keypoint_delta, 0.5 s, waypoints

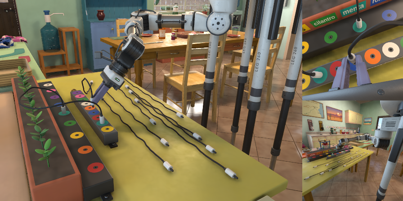R -197 341 837, -61 76 -24, -36 0 93, 13. Base. Camera 434, 0 38 92, 100 -1 0

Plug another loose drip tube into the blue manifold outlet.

R500508500495500512504500487
